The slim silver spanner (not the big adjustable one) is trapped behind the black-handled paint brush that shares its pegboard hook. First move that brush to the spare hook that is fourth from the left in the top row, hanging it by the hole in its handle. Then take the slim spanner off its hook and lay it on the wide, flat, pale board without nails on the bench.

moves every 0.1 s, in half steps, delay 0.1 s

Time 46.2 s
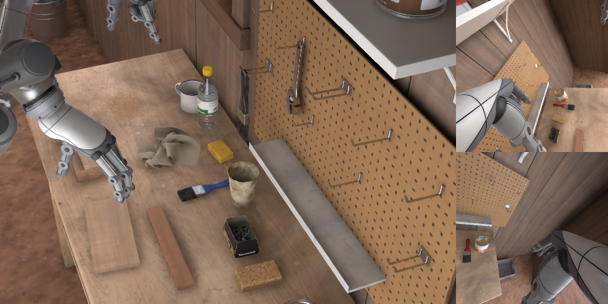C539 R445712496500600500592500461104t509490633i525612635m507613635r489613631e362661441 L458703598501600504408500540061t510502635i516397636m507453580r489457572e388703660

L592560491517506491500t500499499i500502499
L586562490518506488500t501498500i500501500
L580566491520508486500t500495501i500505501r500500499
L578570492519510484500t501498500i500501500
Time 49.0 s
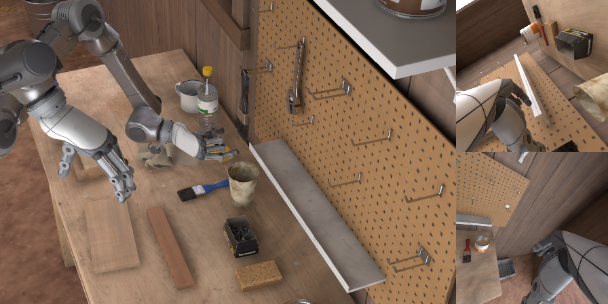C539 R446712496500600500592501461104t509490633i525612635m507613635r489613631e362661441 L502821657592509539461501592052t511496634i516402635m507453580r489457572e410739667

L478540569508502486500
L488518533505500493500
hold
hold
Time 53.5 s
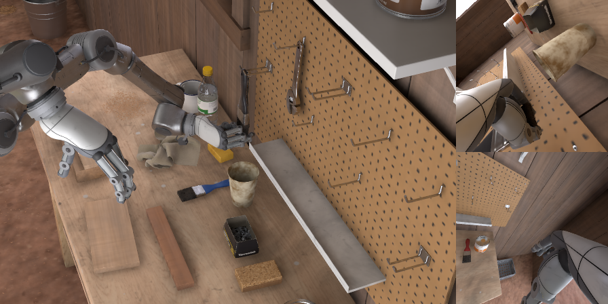C539 R446712496499600500592501461104t509490633i525612635m507613635r489613631e362661441 L519827677593500536464500593012t515469633i518431632m507450575r489457565e416755666

Lt505461483m500500497r500499497
Lt505461482m500500497r500499497
Lt505461482m500500497r500499498
L491498496t505461482r500499498
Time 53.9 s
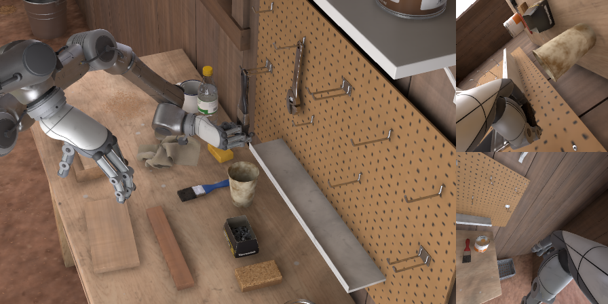C539 R446712496499600500592501461104t509490633i525612635m507613635r489613631e362661441 L519828677593500537463500593013t516469632i517432632m507449573r489455561e416755666

L486500490t505461483r500498499
L481502485t505461483m500501498
L478502482t505461483m500501498
L474504478t505461483i506533486m500501498
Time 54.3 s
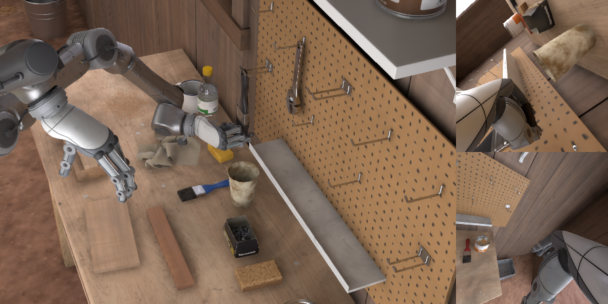C539 R446712497499600500592501461104t509490633i525612635m507613635r489613631e362661441 L518828677593500537463500593013t515470633i517432632m507450570r489453560e415754666

L471506475t505460483m500501498
L466506472t505460483i506532486m500501498
R491498494 L464508470t505458482m500501498
L464508470t505457481
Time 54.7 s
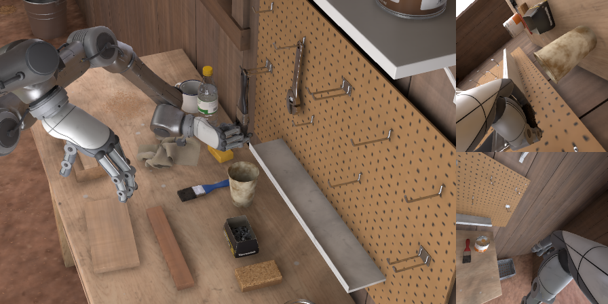C539 R447712497499600500592501461104t509490633i525612635m507613635r489613631e361661440 L518828676593499537463500593014t515473634i517434632m507451568r489453560e415753666

L466508472t505457481
L477508474t505456481
L487508476t505456481
L496508476t505456481
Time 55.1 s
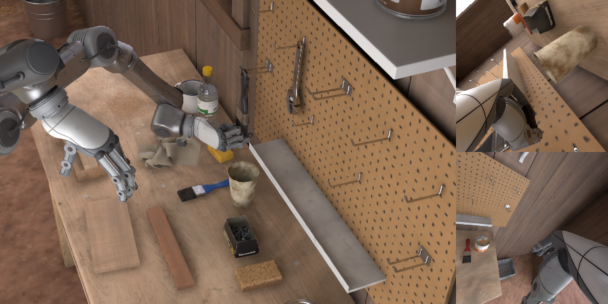C539 R446712497499600500592501461104t509490633i525612635m507613635r489613631e361661440 L518828676593500537463500593014t515474633i517435632m507451568r489453560e415753666

L504510479t505456481
L511510482t505455482
R501500494 L517510481t505455482
L519510482t505455482
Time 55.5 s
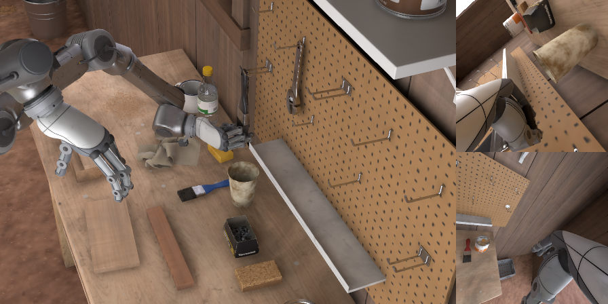C539 R444711496500600500592500461104t509490633i525612635m507613635r489613631e362662440 L519828676593500537463500593014t515475633i518438631m507451567r489453560e416756665

L517510483t506455482i505526488
L517510483t506455482
Lt506455482
Lt506454482
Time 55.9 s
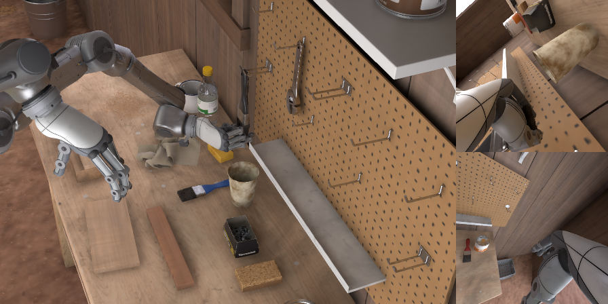C539 R444711496500600500592500461104t509490633i525612635m507613635r489613631e362662441 L520828675593500537463500593014t514476633i518439630m507451567r489453560e417757665

Lt506454482
Lt506454482
L515510485t506454482
L514510485t506454482
L507510482t506454482
L501510482t506454482
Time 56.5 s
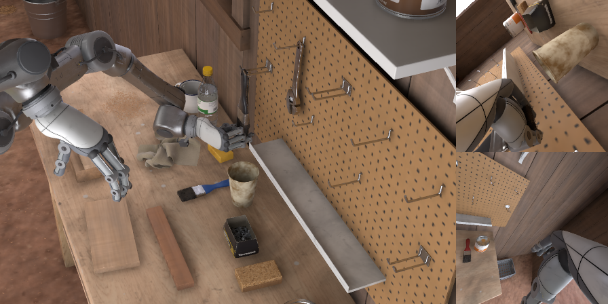C539 R444711496500600500592500461104t509490633i525612635m507613635r489613631e362662441 L520828676593500537463500593014t514475633i518439630m507451567r489453560e417756665

L492508479t506454482
L484508479t506454482
L478508478t506454482
L471508475t506454482
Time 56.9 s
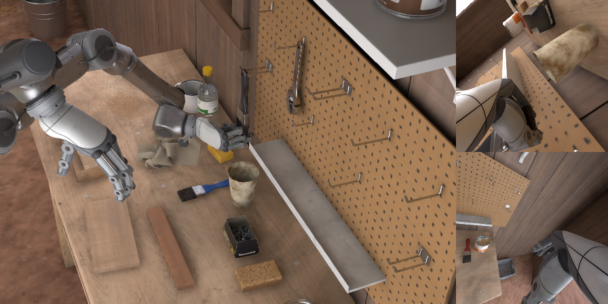C539 R446712497499600500592501461104t509490633i525612635m507613635r489613631e362662440 L519828675593500537463500593015t514476633i518439631m507451567r489453560e416754666

R493498493 L467506474t506454482
L459506475t506454482
L459506475t506453482
L463506476t506453481
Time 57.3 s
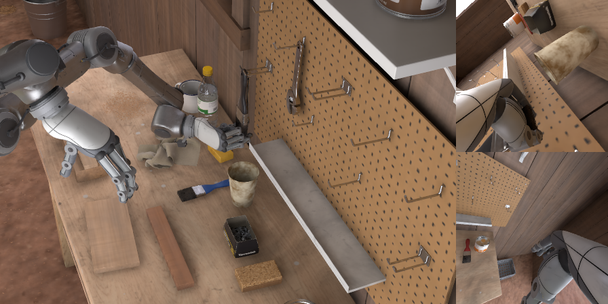C539 R447712497499600500592501461104t509490633i525612635m507613635r489613631e361661440 L518828675593500537463500593015t514476633i518437631m507451567r489453560e415753666

L473508477t506454481
R487496494 L484508479t506454481
L492508481t506454482
L503510481t506454482
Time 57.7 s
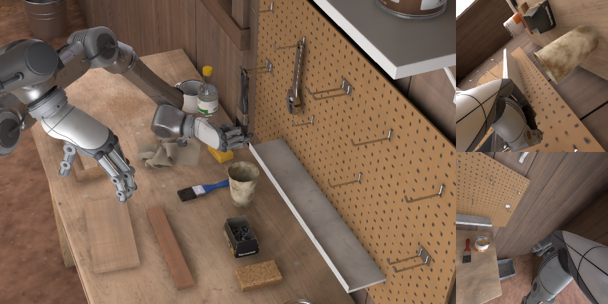C539 R446712497500600500592501461104t509490633i525612635m507613635r489613631e361661440 L519828676593500537463500593015t514475633i518437632m507451567r489453560e415754666

L511510482t506454482
L517510483t506454482
L515510485t506454482
L515510483t506455482
